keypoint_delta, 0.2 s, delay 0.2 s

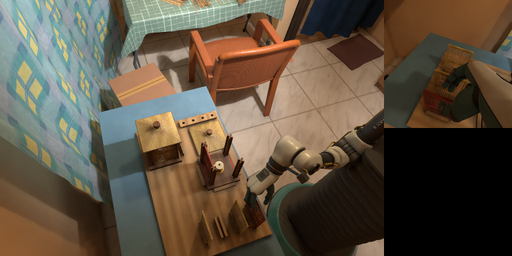R 245 894 244, 13 90 -41, -95 0 -31, 26, tips 15 26 124, 23 67 126, 7 67 125, -10 40 66, -21 39 60. Base. Camera 1100, 1 85 53, 100 -1 0

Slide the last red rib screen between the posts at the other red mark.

R499511498492501498508501503t500504501i500495500m500496501r500500500l499500500 B500500500
